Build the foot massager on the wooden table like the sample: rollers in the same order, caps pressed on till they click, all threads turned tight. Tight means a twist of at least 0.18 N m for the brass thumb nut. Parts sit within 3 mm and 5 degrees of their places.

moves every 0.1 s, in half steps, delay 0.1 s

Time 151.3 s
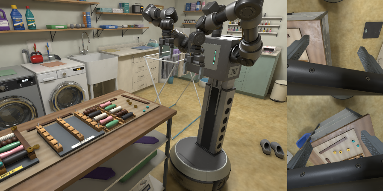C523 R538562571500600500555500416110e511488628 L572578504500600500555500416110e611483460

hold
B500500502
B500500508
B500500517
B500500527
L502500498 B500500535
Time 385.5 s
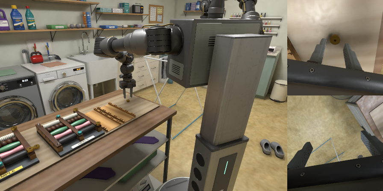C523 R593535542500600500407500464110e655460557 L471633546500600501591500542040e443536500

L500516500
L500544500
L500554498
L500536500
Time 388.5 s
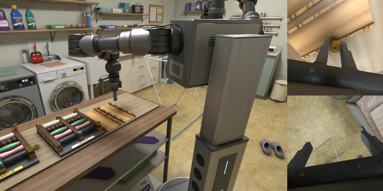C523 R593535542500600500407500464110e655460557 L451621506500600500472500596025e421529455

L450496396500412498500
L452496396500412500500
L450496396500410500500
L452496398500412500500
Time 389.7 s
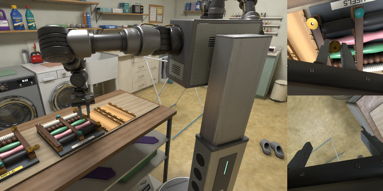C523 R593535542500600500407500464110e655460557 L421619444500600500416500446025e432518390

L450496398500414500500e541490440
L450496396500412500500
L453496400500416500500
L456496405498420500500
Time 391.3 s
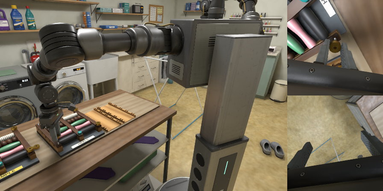C523 R593535542500600500407500464110e655460557 L404623409500600500504500400025e441518377

L500518500
L502510500
L500508500
L500506500
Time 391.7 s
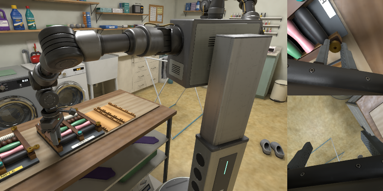C523 R593535542500600500407500464110e655460557 L404627409500600500504500400025e441519378

hold
hold
hold
L500502500
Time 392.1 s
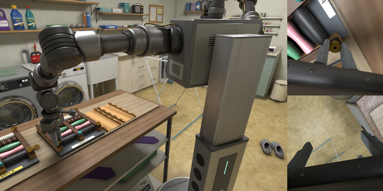C523 R593535542500600500407500464110e655460557 L404628409500600500504500400025e440519378

L500506500500508502500
L500506502500550500500
L500502502500596500500
L500502502500622500500e492482510
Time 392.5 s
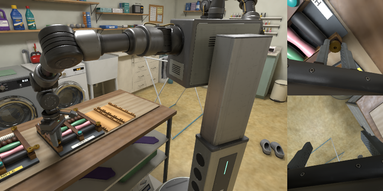C523 R594535542500600500407500464110e655460557 L404628409500600500472500404025e439518379

L500502502500628500500
L500502502500630500500
L500502502500630500500e491486514
L500502502500630500500
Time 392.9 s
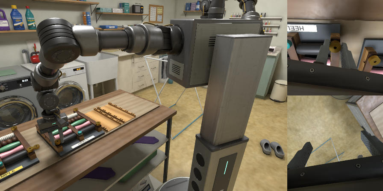C523 R593535542500600500407500464110e655460557 L404628409500600500408500460025e438514382

L500502502500630500500
L500502502500628500500
L500502502500628500500e492492512
L500502502500630500500
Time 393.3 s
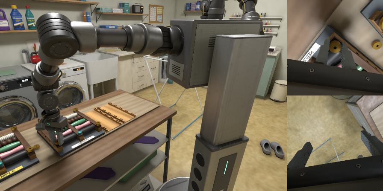C523 R593535542500600500407500464110e655460557 L404628409500600500406500535025e437512384

L500502502500630500500
L500502502500630500500
L500502502500630500500
L502502502500630500500e496490509
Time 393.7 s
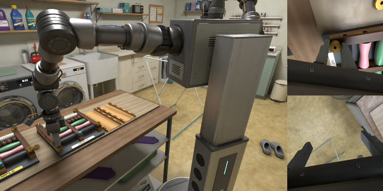C523 R593535542500600500407500464110e655460557 L404628409500600500479500598025e435509387

L502502502500630500500
L502502502500630500500
L502502502500630500500
L502502502500630500500e494492511
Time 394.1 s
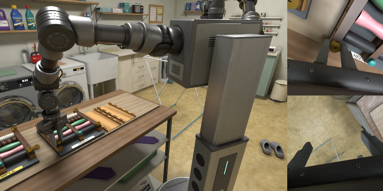C523 R593535542500600500407500464110e655460557 L404628409500600500563500578025e433506390

L502502502500630500500
L502502502500630500500
L500500500500630500500e494494511
L500500500500628500500
